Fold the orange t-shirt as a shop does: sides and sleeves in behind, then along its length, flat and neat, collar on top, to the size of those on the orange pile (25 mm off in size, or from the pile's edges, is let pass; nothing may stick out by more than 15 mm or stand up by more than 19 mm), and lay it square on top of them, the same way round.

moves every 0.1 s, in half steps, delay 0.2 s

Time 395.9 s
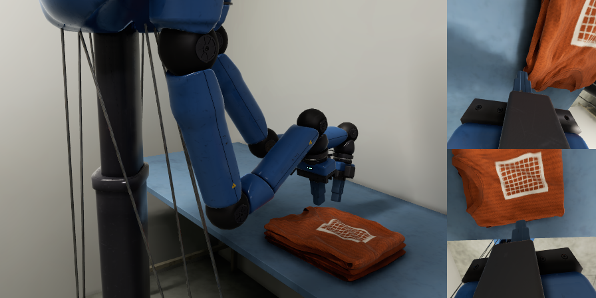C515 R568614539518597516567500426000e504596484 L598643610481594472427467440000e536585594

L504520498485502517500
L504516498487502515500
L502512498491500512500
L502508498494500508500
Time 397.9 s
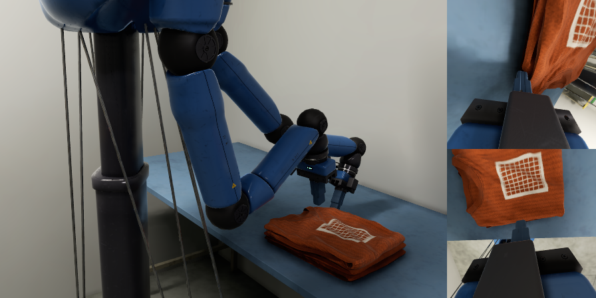C515 R568614539518597516567500426000e504596484 L595649605466585460434448447000e544578598

L487502489
L490502491
L492500490
L494500492
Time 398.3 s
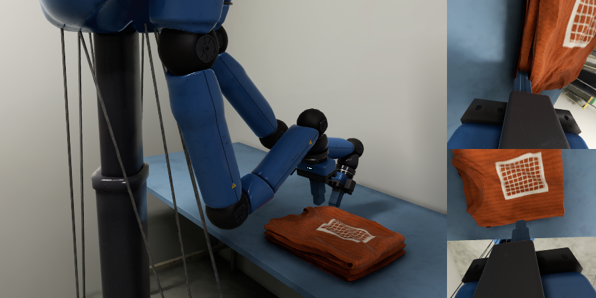C515 R568614539518597516567500426000e504596484 L592649602466585459434448447000e541581596

L494500494
hold
hold
hold
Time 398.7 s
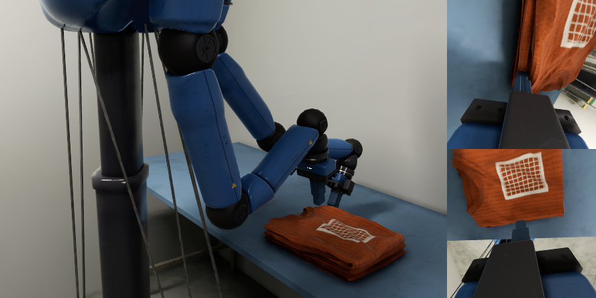C515 R568614539518597516567500426000e504596484 L591649601466585459434448447000e539582595

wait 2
L504500504
L510498507
L515496513
L519492517
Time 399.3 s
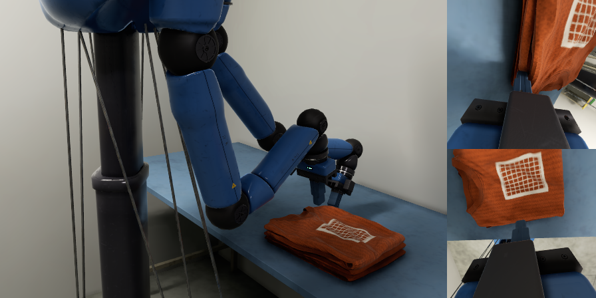C515 R568614539518597516567500426000e504596484 L592649602465585459434447447000e541581596

L517486519500500496500
L513480517504500492500
L509478514507498484500
L506476510511496477500
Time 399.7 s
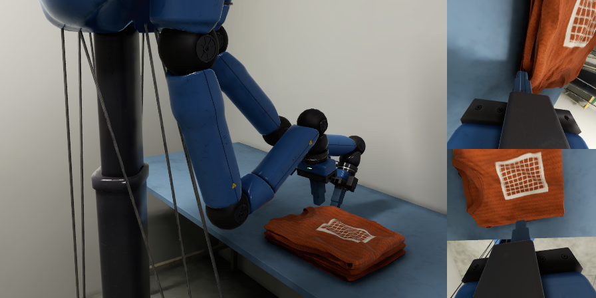C515 R568614539518597516567500426000e504596484 L596646606468586460432450446000e543579598

L504472508511496475500
L502466508511496475500
L502464508511496475500
L504462508511496477500
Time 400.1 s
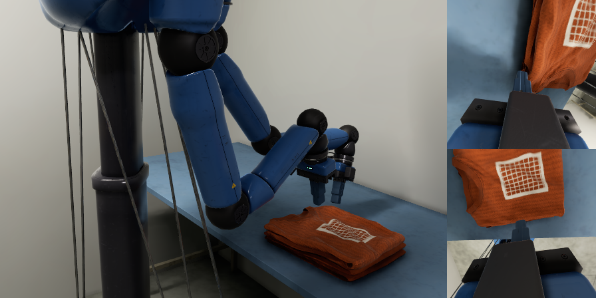C515 R568614539518597516567500426000e504596484 L597640608486593467426468441000e533586594

L504460506509496480500
L502460506509496480500
L500466506507496484500
L500470506505498488500
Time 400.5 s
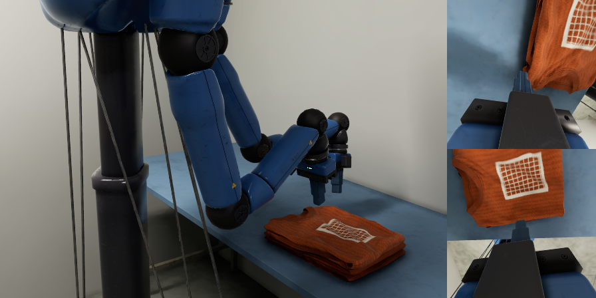C515 R568614539518597516567500426000e504596484 L598631609503597474424486436000e525591591

L502476504503498490500
L500484504504498492500
hold
L500498500
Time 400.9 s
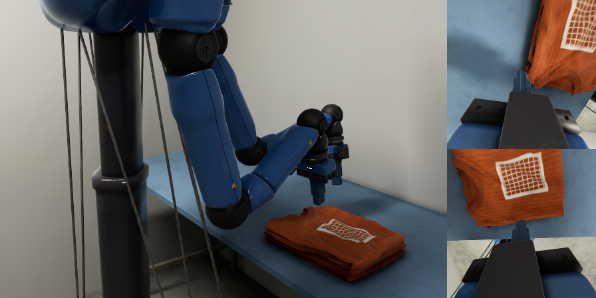C515 R568614539518597516567500426000e504596484 L598626610512597478425494435000e522592590

hold
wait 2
R510504492 L506492492500500498500
R521508485500502500500 L513486481498500496500
R525508483 L515484477498500496500
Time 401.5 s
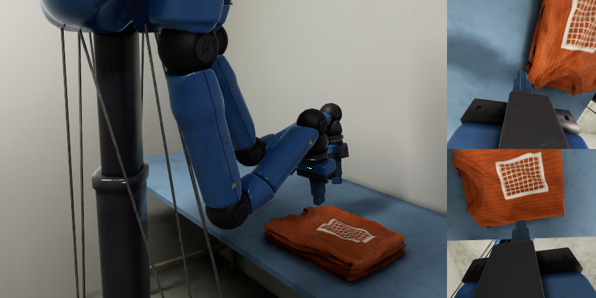C515 R568614539518597516567500426000e504596483 L598626610512597478425495435000e522592590

R525508483498500502500 L515484477500500496500
R523508483 L515484477500498496500
R523508483 L515484479500498496500
R523508483 L513484479498500494500
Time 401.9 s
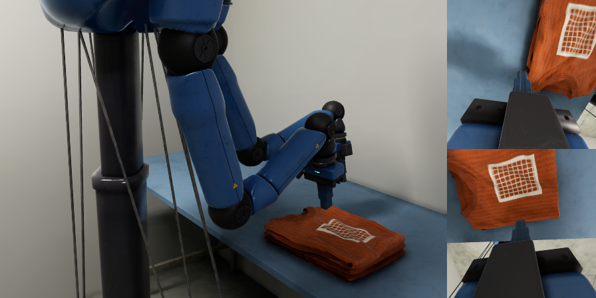C515 R573617535517597515567500425000e506595483 L602622605515596478425497434000e523592589

R523508483498500500500 L513484479498500494500
R523508483498500502500 L515484479500498496500
R523506483 L515484479500498496500
R513504489 L507490488
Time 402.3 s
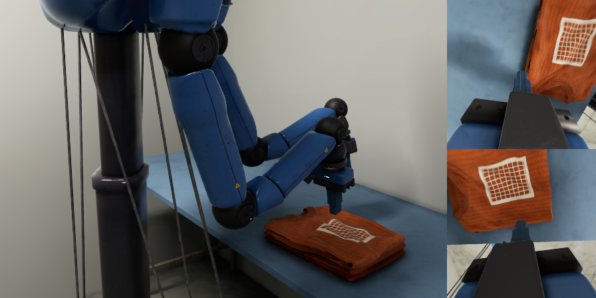C515 R579619531517598515567500425000e509595483 L605619601519595477425499434000e525592588

hold
hold
hold
L500500500
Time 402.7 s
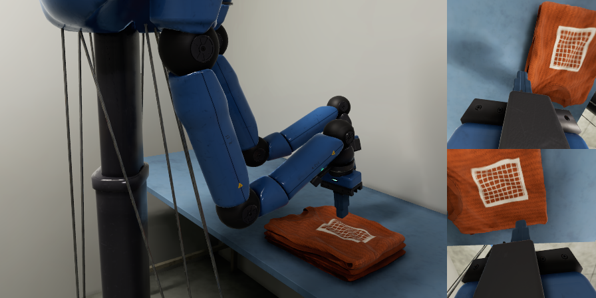C515 R581619529516598515567500425000e510595482 L606617599520595477426500433000e525592587

hold
hold
hold
L500500500
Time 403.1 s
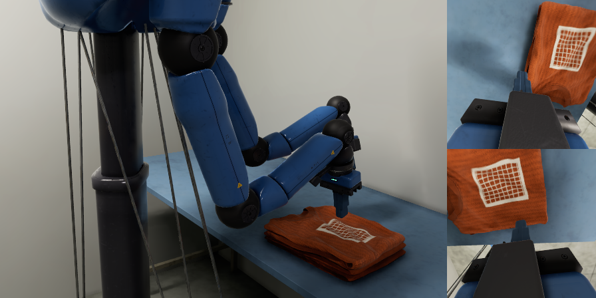C515 R581619529516598514567500425000e510595482 L606617599521595477426500433000e525592587

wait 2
R504502502 L500504494
R506506504498500502510 L499508488502500502500
R510510503498500502507 L497514482504500504500
R514512505498500502510 L497520478504500504500
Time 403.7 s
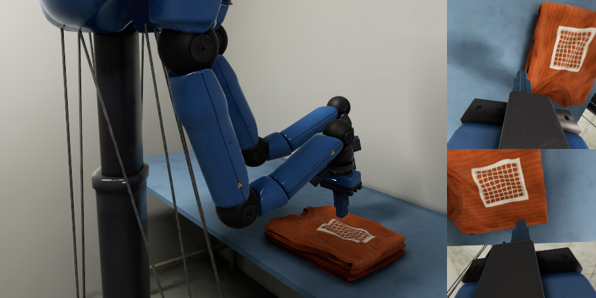C515 R582620529516598514567500425000e510594483 L607618598520595477426500433000e525592586

R516516507496500502500 L499524472504500506500
R518518509496500502509 L498526468506500506500
R520520509496500504500 L496528468508500506500
R520522509496502504506 L496530468508500506500
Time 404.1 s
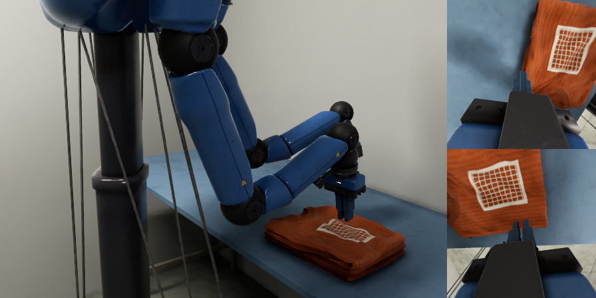C515 R585623531514598512567500425015e514593485 L606622592517597481425499433000e524593583

R520522509496500504500 L496530466508502508500
R518524507496500504508 L496530468508500508500
R516528507496500504500 L499532472510500509500
R512532505496500506503 L499536476510500509500
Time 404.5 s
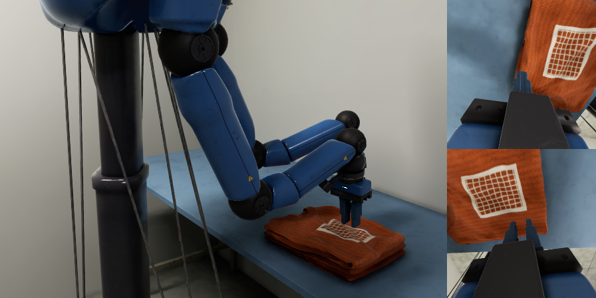C515 R590628533510599509566500425027e518590488 L605629585511599487425500434000e523593580

R510536503496500504500 L499538484508500508500
R504542502496500504500 L499540490506500506500
R502544502 L502536494504500504500
R500542502498500502500 L502534494
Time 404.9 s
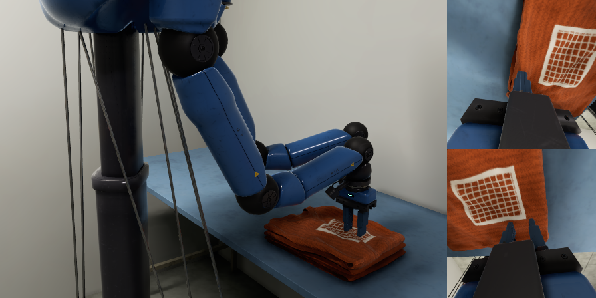C515 R592636534506600506566500425032e521589489 L605638581505600494425500434000e524593577

R500538500 L500528496502500502500
R500532500498500500500 L500520498
R500524500 L500512500502500500500
R498516500500500502500 L500508500
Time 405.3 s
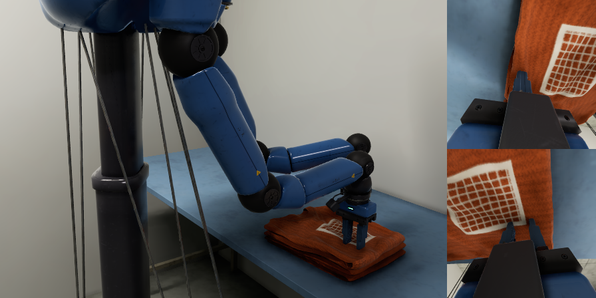C515 R593645534505600504566500425032e522588490 L606645579503600496425500434000e525593577

R498510500
L500502500
L500500500
hold
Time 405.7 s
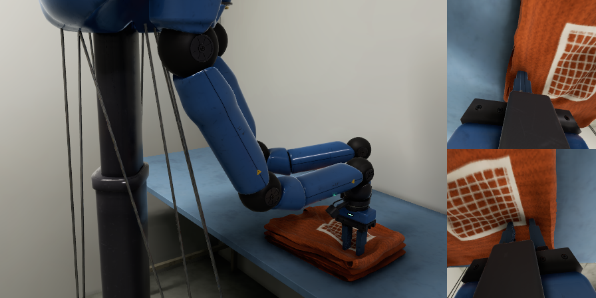C515 R593648534504600504566500425032e522588490 L606647579503600497425500434000e524593576

hold
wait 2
R500494498 L500492500
R500484498500500498500 L500482500
R500474500 L500472498
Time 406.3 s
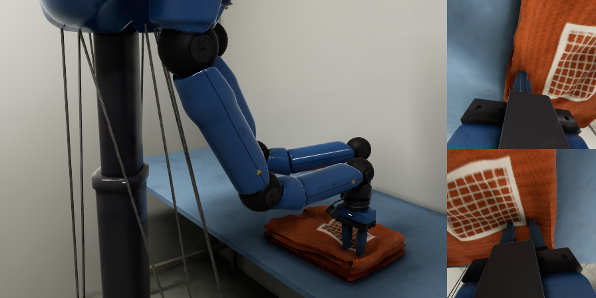C515 R592648534504600504566500425032e522588490 L606646579503600497425500434000e524593576

R498464498 L498466498
R498454496500500498500 L496464498498500500500
R496450492502500498511 L494464496498500500517
R491452486504500496500 L483472487
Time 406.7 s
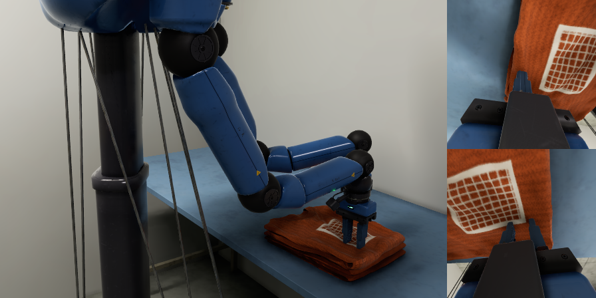C515 R592640534505600504566499425032e521589490 L605639579503600497425500434000e525593577

R487456479504500496519 L473482477498500498531
R481464471504500496500 L465488472
R478468467504500496527 L460490470500500500525
R478474463504500496500 L458494468500500500500
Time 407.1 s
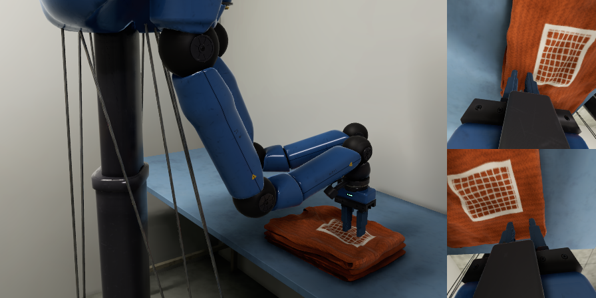C515 R589630529508599507566500425047e517591486 L600634575504600495425500434031e520595575

R478478463504500496512 L456496466498500500510
R478480463504500496500 L458498466
R480482461504500496516 L460502466
R482484461506500494500 L460510466
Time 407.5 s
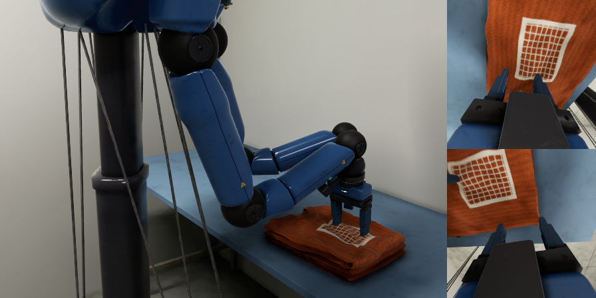C515 R584625521512599510566500425072e511595480 L591633567504600495425500433054e511597574

R484488461506500494508 L464522470502500502500
R486490467506500494500 L479536479
R491490474506500494500 L492546490502500502500
R495492484504500496500 L496546498
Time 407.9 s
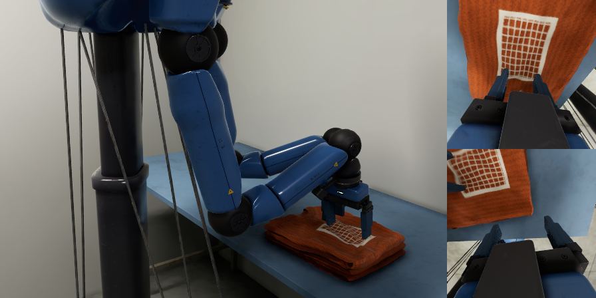C515 R581622512517598515566500425093e504597475 L584638561504600496425500433054e504598573

R497496490502500498500 L500540500500500502500
L500530500
R500498498500500498500 L500520500
L500510500502500500500
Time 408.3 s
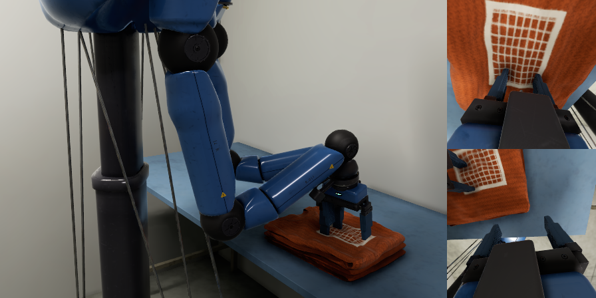C515 R580621510519597517566500425093e501598474 L583647561502600497425499433054e503599573

R498500500
hold
hold
hold
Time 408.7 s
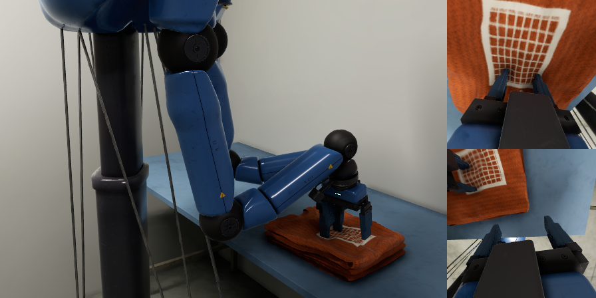C515 R580621510520597517566499425093e501598473 L583648561502600498425500433054e503599573

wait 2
L498492500498500500500
L500480502
L500470502498500498500
L500460502498500496504
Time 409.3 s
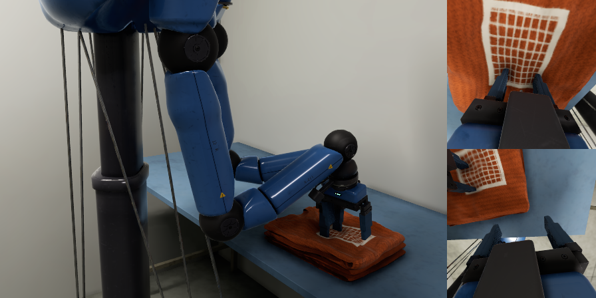C515 R580621510520597517566499425093e501598473 L583646561502600497425499433054e503599573

L500450506496500496500
L499442510494500494516
L501446522492500492500
L502454536490500491525
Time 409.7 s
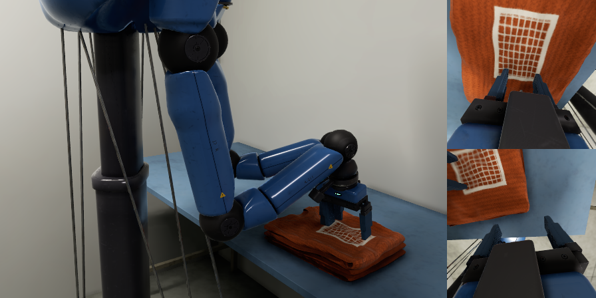C515 R580621510520597517566499425093e501598473 L583635562506600493425500433054e503599573

L502460544490500491500
L502466548490500493508
L503468550492500492500
L503468550494500494505
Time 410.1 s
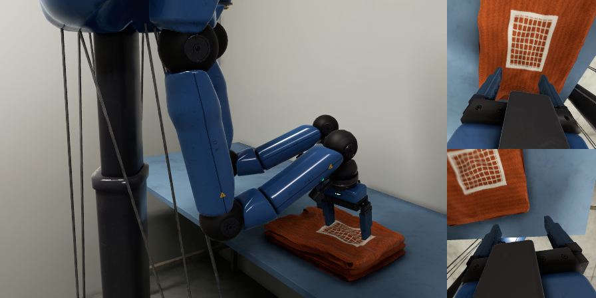C515 R580621510520597517566499425093e501598473 L584626571513598485425500434087e502599575

L502472544494500494500
L504478538496500494500
L503484528498500496500
L501490518498500498500
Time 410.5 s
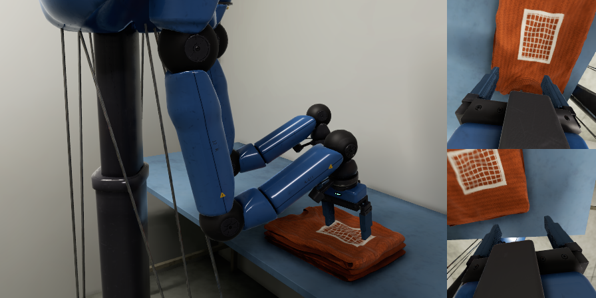C515 R580621510520597517566499425093e501598473 L584620581517597481425500434092e504599578

L501496510
hold
hold
hold
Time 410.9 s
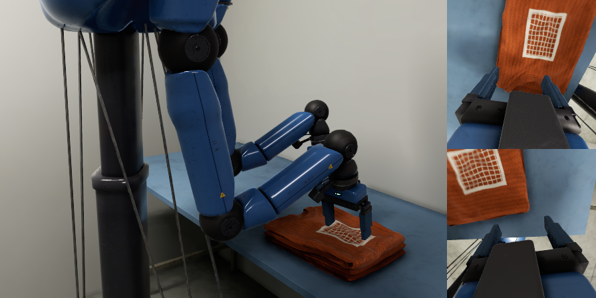C515 R580621510520597517566499425093e501598473 L584619584518596479425500434092e505598578

hold
R504498498 L506498506500500498500
R508498494 L513498513
R511500489502500500500 L521498519500498498500
R515500487 L529500523500498496500
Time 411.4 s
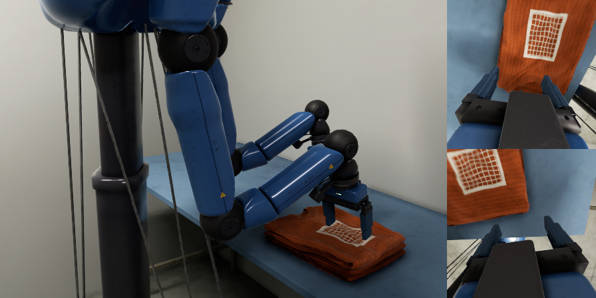C515 R581621509520597517566499425093e502598473 L586619585519596480425501434092e506598579

R519498483502500498500 L537502528502498494500
R521498481 L542500534502498492500
R521500479502500498500 L542500536502498492500
R521500479 L542500536502498492500
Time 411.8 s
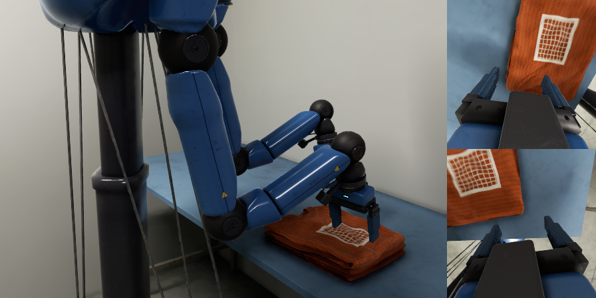C515 R585621505520596518566500425093e503597473 L594619592523595480426504432092e511597581

R519498483502500498500 L538500532500498492500
R517498485 L533500524500498494500
R511498489 L525500519502498496500
R508498492 L515500515502498496500
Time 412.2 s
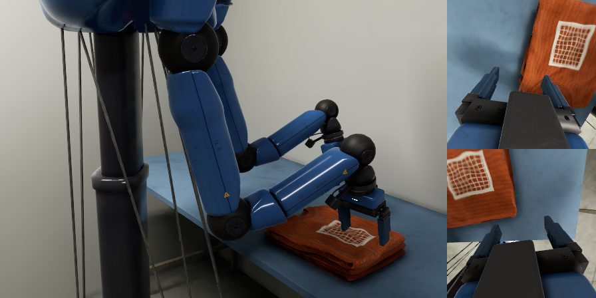C515 R589621501522596519567500425093e506597472 L602619599528594481428508431092e517595584

R504500496 L506500508
hold
hold
hold
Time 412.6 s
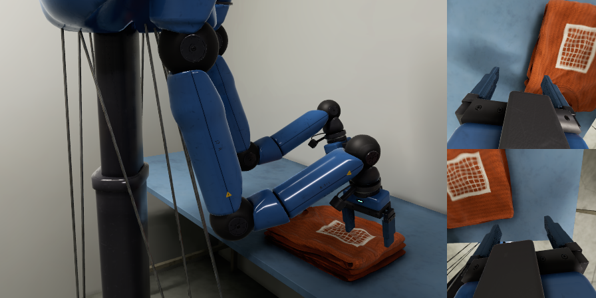C515 R590621500522596519566500425093e506597472 L604619601530593482428510431092e518595585

hold
R500496498 L500496500
R500484498e498486498 L500486500e500486500
R500470500e498470498 L500470500e500468500
R500458500e498460500 L500456500e500458500
R498450500e502458500 L498448500e504458502
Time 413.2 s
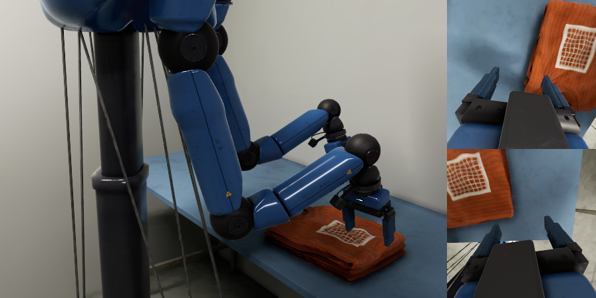C515 R590618500522596519566500425093e507593472 L605617601530594482428510431092e518591585

R498450500e502460500 L498450500e504458502
R500458500e500460500 L500458500e500460500
R500460500e500460500 L502460500e500460500
R500460500e498460500 L500462500e500460500
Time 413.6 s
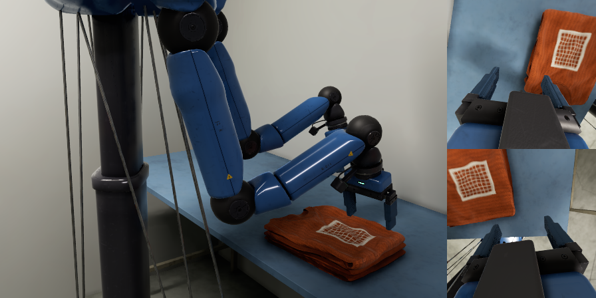C515 R590607500522596519566500425093e507584472 L604606601530594482428510431092e518582585

R500462500e498460500 L500462500e500460500
R500460500e498460500 L500458500e500460500
R500460500e498460500 L500458500e500460500
R500468500e496460498 L500468500e496462498
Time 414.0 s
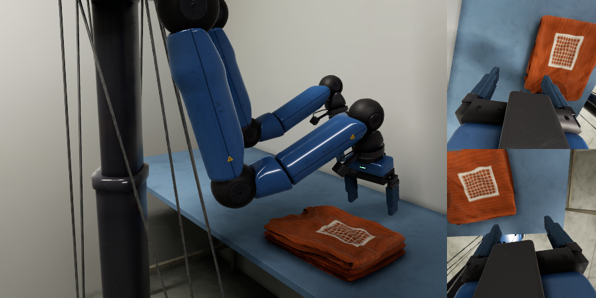C515 R590599500522596519566500425093e507575472 L605597601530594482428510431092e518573585

R500482500e494472498 L498482500e494472498
hold
L500500500
hold
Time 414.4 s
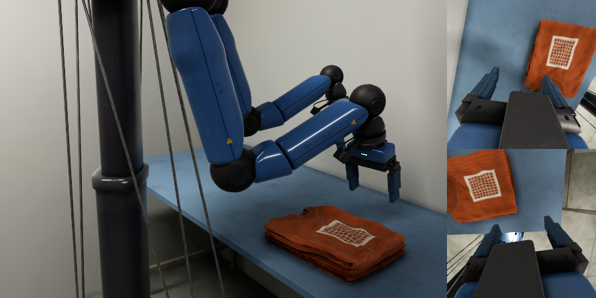C515 R590593500522596519566500425093e506569472 L604591601530593482428510431092e518567585

hold
hold
R498498500
hold
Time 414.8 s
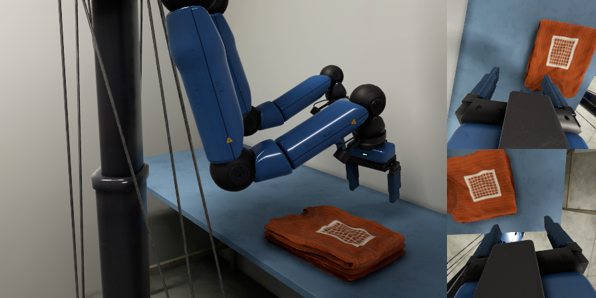C515 R590593500522596519566500425093e507569472 L605592601530594482428510431092e518567585

hold
hold
hold
hold
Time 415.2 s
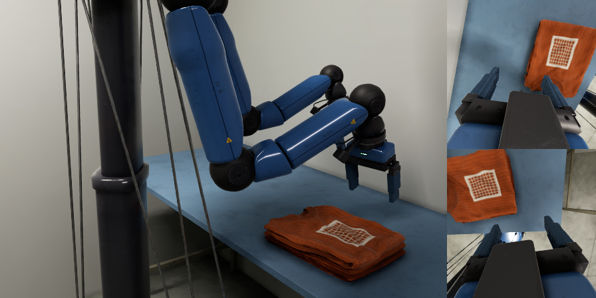C515 R590593500522596519566500425093e506569472 L605591601530593482428510431092e518567585

hold
hold
hold
hold
